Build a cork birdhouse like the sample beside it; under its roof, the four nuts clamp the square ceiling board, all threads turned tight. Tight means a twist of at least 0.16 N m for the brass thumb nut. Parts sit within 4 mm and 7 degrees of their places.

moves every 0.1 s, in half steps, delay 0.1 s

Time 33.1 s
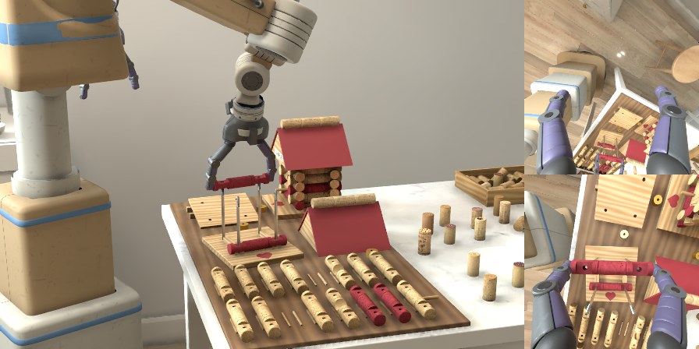C516 R488620672488596526592500540113t500436647i500565647e506536603 L410589753500600500569500573126t500575646i500426647e372492778

hold
hold
R498514499
R498532499e494510508
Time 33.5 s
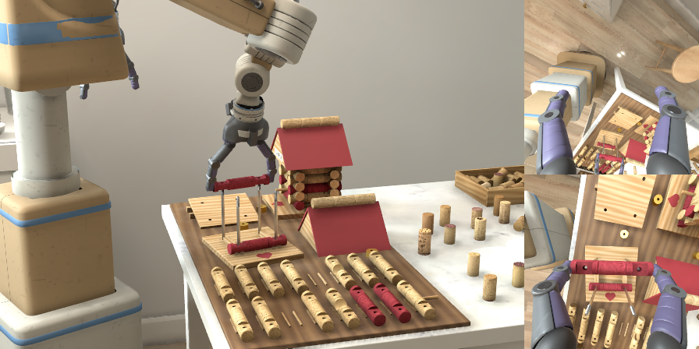C516 R488622672488596527592500540113t500436647i500565647e506537603 L410589753500600500569500573126t500575646i500426647e372492778

R498544496
R500546497
R498548499
R497550498
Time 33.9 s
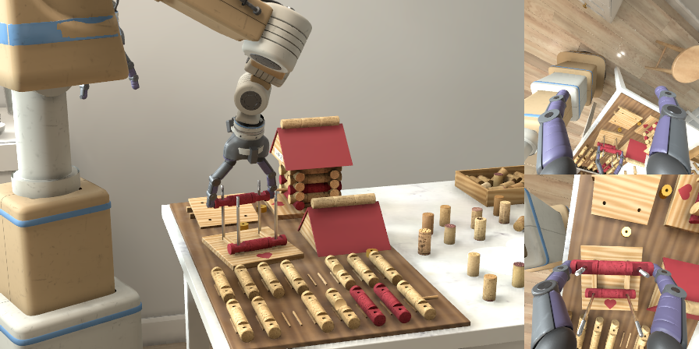C516 R488632672488596526592500540113t500436647i500565647e503541605 L410589753500600500569500573126t500575646i500426647e372492778

R500548497
R500546497
R498542496
R498532499
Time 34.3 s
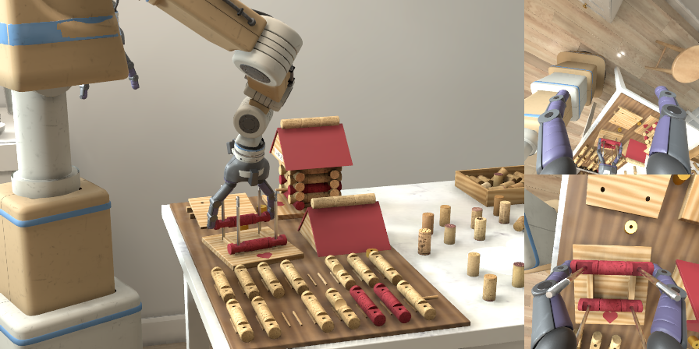C516 R488643672488596526592500540113t500436647i500565647e500547607 L410589753500600500569500573126t500575646i500426647e372492778

R498524499
R498514499
R498506499
hold
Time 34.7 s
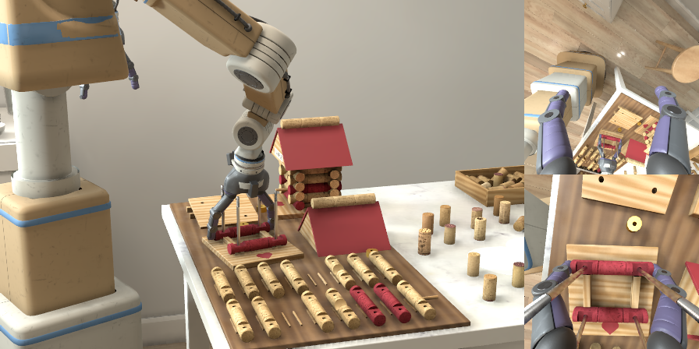C516 R488647672488596526592500540113t500436647i500565647e498548608 L410589753500600500569500573126t500575646i500426647e372492778

hold
Rt500527502i500455500
Rt500509502i500485503
Rt500499500i500501500
Rt500497500i500503500
Rt500496500i500504500
Ri500503501
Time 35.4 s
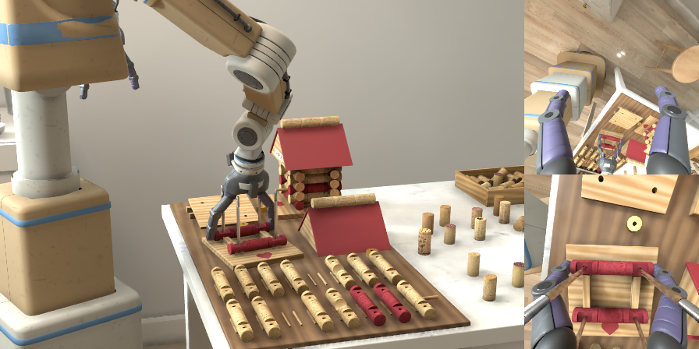C516 R488647672488596526592500540122t500431647i500570647e498549608 L410589753500600500569500573126t500575646i500426647e372492778

Rt500496500i500501500
Rt500498500
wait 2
R500494497i500501500
R500472497
R500446497e523472492
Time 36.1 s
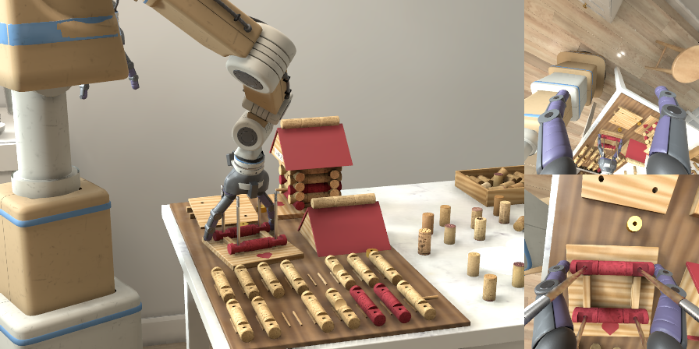C516 R488646672488596526592500540125t500428646i500571647e499548607 L410589753500600500569500573126t500575646i500426647e372492778

R498418499
R500398497500498500500
R501404488499486502500
R506422479498474503500
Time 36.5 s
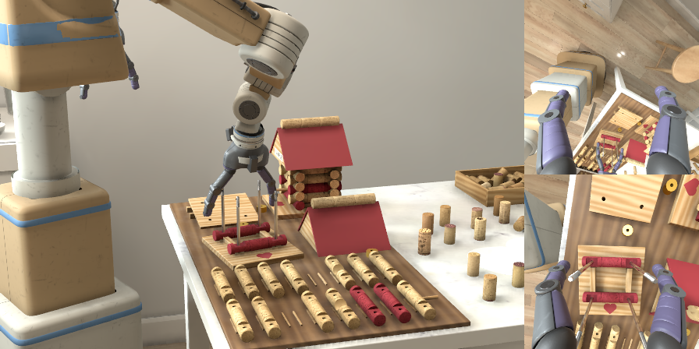C516 R488628672488596527591499541126t500428646i500571647e505539603 L410589753500600500569500573126t500575646i500426647e372492778

R510440467499466504500
R511456456499462504500
R512472447499460504500
R516484442500460503500e513470472
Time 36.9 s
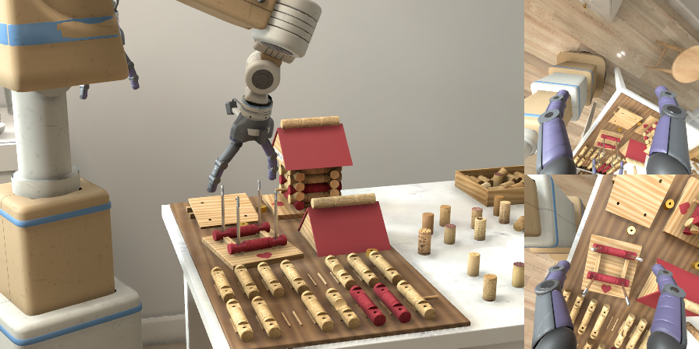C516 R490617664480595522578501563126t500428646i500571647e509531597 L410589753500600500569500573126t500575646i500426647e372492778

R515490439500462503500
R515492439500462503500
R514494441499462504500
R515494439499462504500
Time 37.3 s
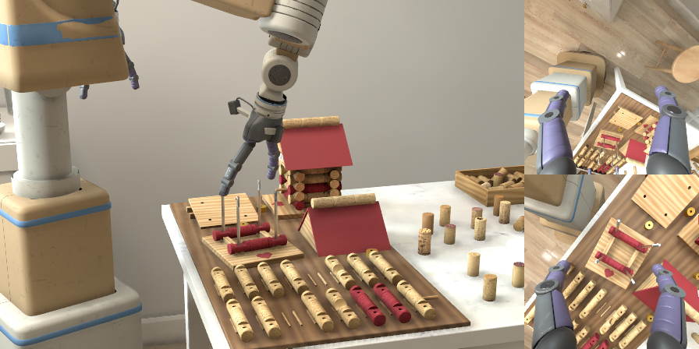C516 R493615651473595516556502583126t500428646i500571647e511526590 L410589753500600500569500573126t500575646i500426647e372492778

R516492442500462503500
R514494441500462503500
R514494441500462503500
R514494441500460503500
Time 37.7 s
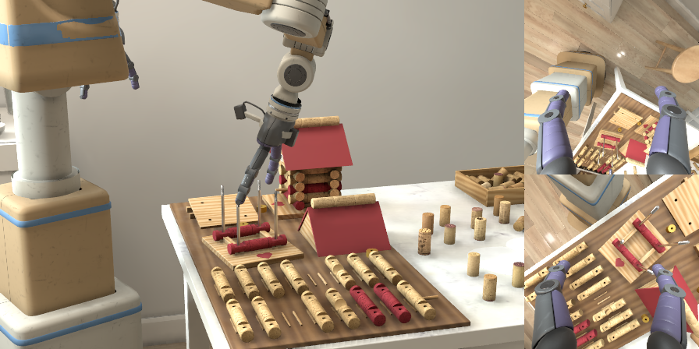C516 R497614638467594508531503595126t500428646i500571647e511523586 L410589753500600500569500573126t500575646i500426647e372492778

R514494441500462503500
R514498441502462501500
R513508442503460502500
R512520447502460504500
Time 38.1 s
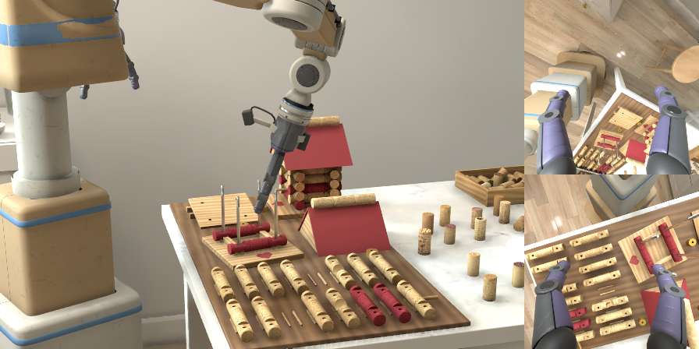C516 R500614626465594500503501600126t500428646i500571647e511521582 L410589753500600500569500573126t500575646i500426647e372492778

R511540458500464503500
R505560474502468501500
R500580487500482500500e494540545
R499590494500494500500e489548549
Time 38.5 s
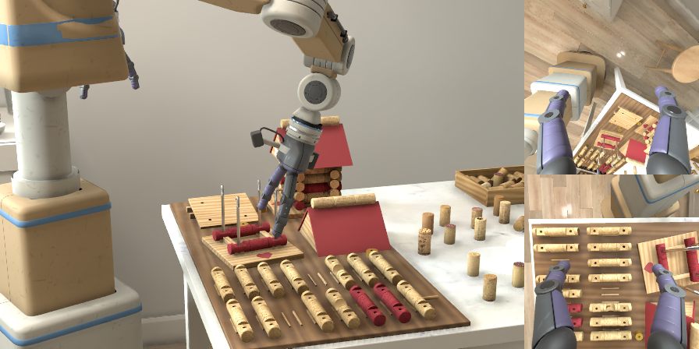C516 R502625618463593492478500597126t500428646i500571647e511527588 L411589753500600500569500573126t500575646i500426647e372492778

R498572499
R497548500
R498524499
hold
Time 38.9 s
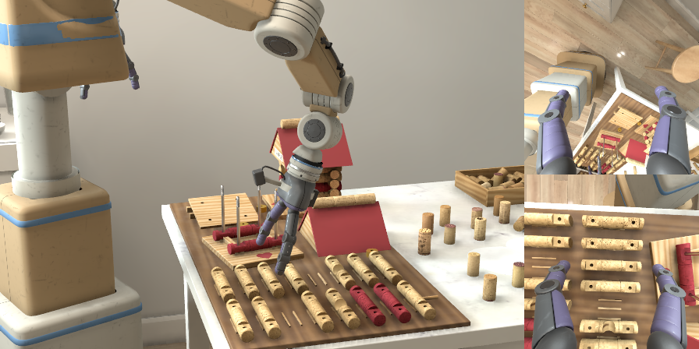C516 R502639618463592491477500597126t500428646i500571647e508534593 L410589753500600500569500573126t500575646i500426647e372492778

hold
hold
hold
hold
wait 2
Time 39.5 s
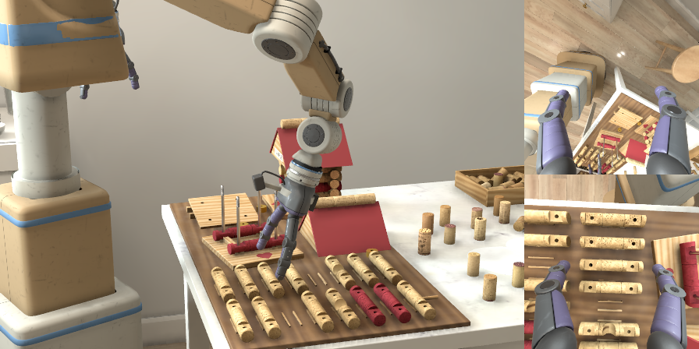C516 R502640618463593491477500597126t500428646i500571647e508534593 L410589753500600500569500573126t500575646i500426647e372492778

R498512499
R498526499
R497532500
R497530500
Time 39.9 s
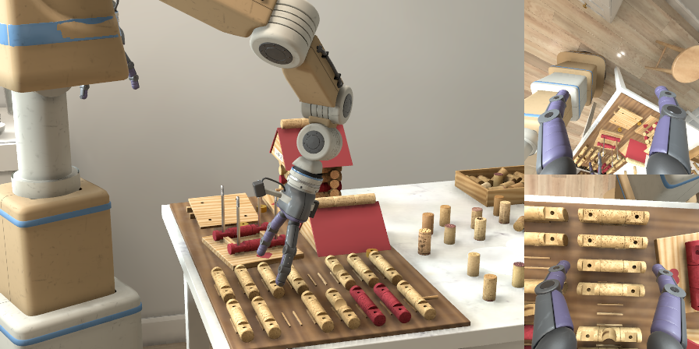C516 R502645618463593491477500597126t500428646i500571647e507537596 L410589753500600500569500573126t500575646i500426647e372492778

R498526499
R498520499
R498512499
hold
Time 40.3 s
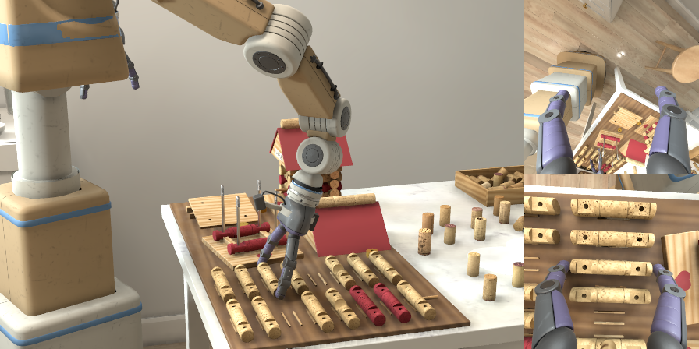C516 R502650618463593491477500597126t500428646i500571647e504541600 L410589753500600500569500573126t500575646i500426647e372492778

hold
hold
R498496499t500505500i500496500
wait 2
Rt500503499i500497499
Rt500510503i500482504
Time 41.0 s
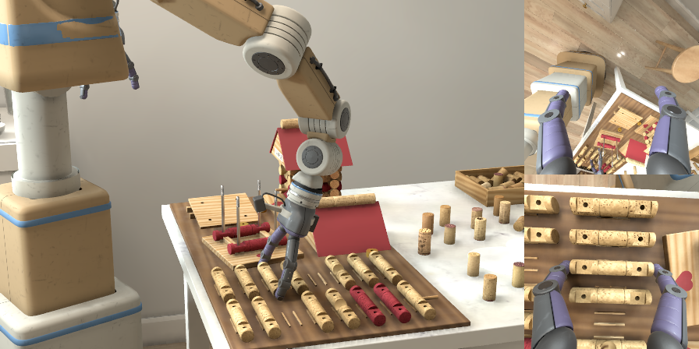C516 R502650618463593491477500597117t500433646i500567647e504541600 L410589753500600500569500573126t500575646i500426647e372492778

Rt500525504i500460503
Rt500537502i500443498
hold
R498486499t500538500i500444496
R498468499i500443496
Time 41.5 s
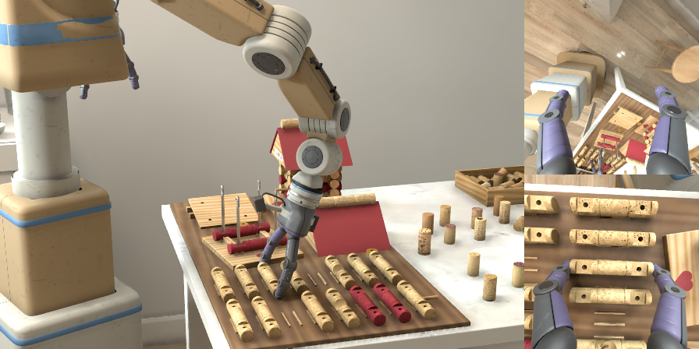C516 R502650618463593491477500597113t500435647i500565647e505540599 L410589753500600500569500573126t500575646i500426647e372492778

R498442499
R497416500
R496398502500498500500
R493394510500496500500
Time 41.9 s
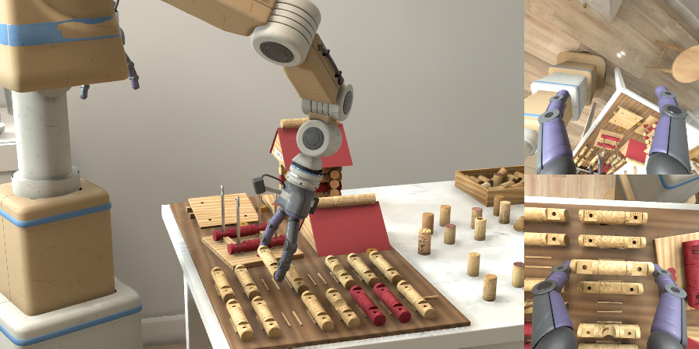C516 R503636618464593491477500597113t500436647i500565647e510530590 L410589753500600500569500573126t500575646i500426647e372492778

R486406529499494502500e516448499
R477424558499492502500e516456539
R469448579499490502500e510470570
R463466592499488502500e501486588
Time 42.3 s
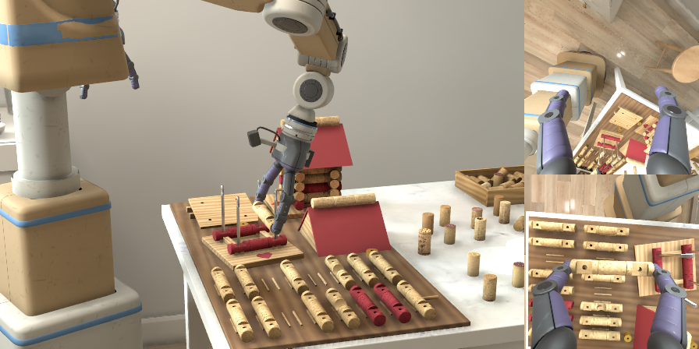C516 R499618627465593490472500596113t500436647i500565647e513521594 L410589753500600500568500573126t500575646i500426647e372492778

R463478597499488502500e493492600
R463484597502490501500e488490603
R465484591502490501500
R466482589500490500500
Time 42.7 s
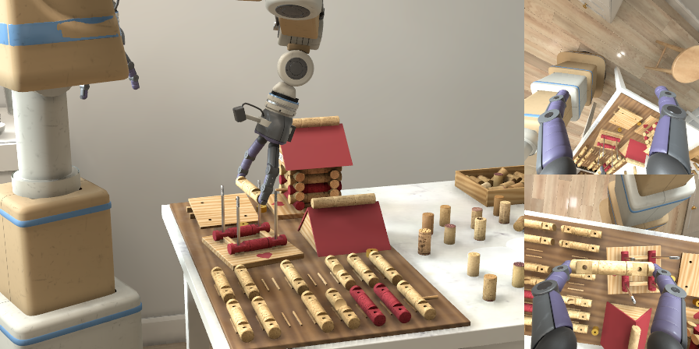C516 R492614647465593486464500593113t500436647i500565647e510519615 L410589753500600500569500573126t500575646i500426647e372491778

R472492571500492500500
R480504547503494500500
R490510520
R496506505
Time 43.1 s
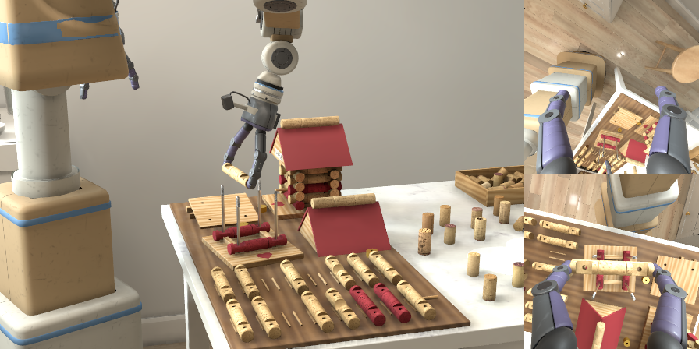C516 R487614661466593485459500591113t500436647i500565647e505520626 L410589753500600500569500573126t500575646i500426647e372491778

hold
hold
hold
hold
hold
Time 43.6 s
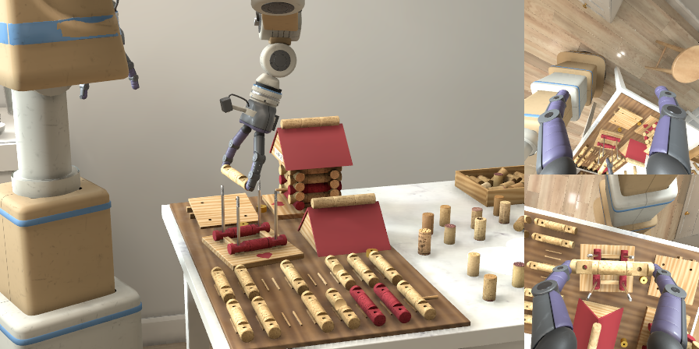C516 R487614661466593485459500591113t500436647i500565647e505520627 L410589753500600500569500573126t500575646i500426647e372491778

R499498494
hold
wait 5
R489504492
R478510486
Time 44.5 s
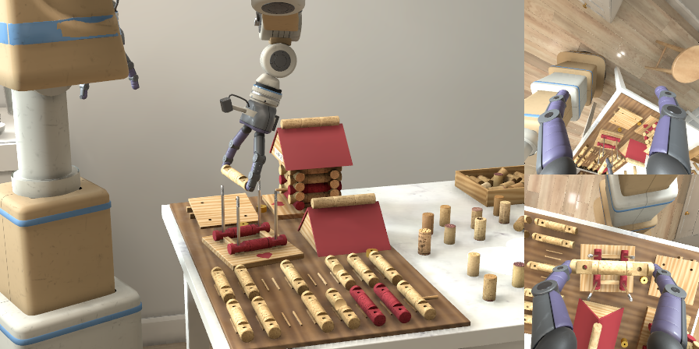C516 R487615661466593485459500591113t500436647i500565647e506521626 L410589753500600500569500573126t500575646i500426647e372491778

R478514486
R487516490498500499500
R492514494
R497510498
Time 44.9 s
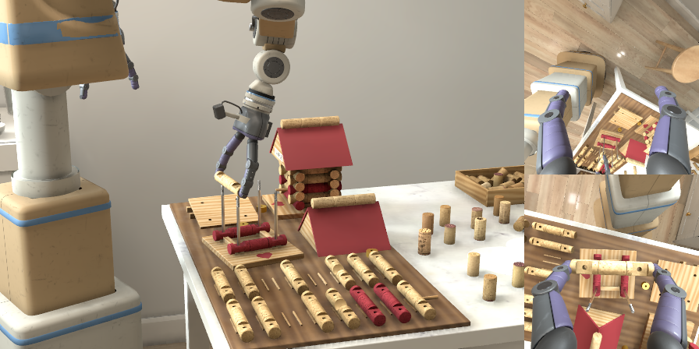C516 R483618659466593484459501591113t500436647i500565647e505523625 L410589753500600500569500573126t500575646i500426647e372491778

R500510497
R500508497
R498504496
hold
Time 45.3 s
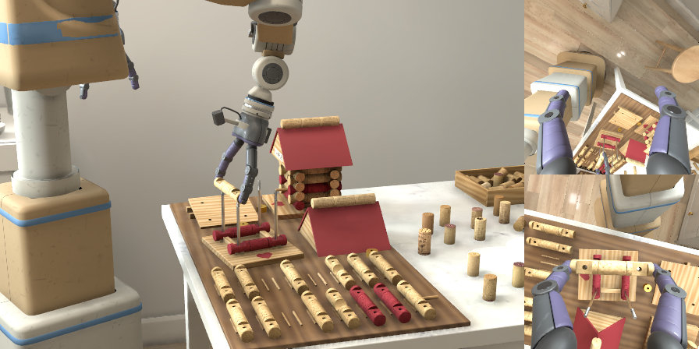C516 R483621659466593484459501591113t500436647i500565647e504525626 L410589753500600500569500573126t500575646i500426647e372491778

hold
hold
R500516497
R500536497
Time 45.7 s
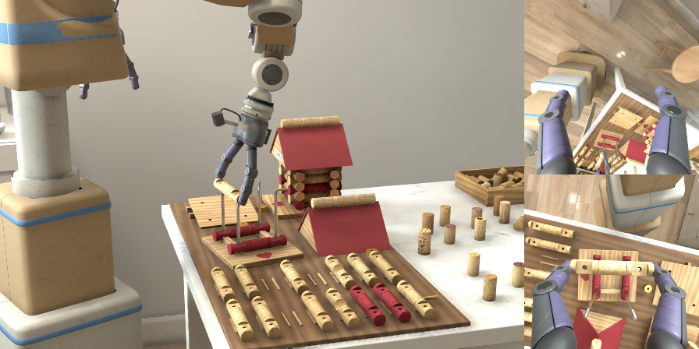C516 R483622659466593484459501591113t500436647i500565647e504526626 L410589753500600500569500573126t500575646i500426647e372491778

R500548497
R498552499
R498554499
R500552497
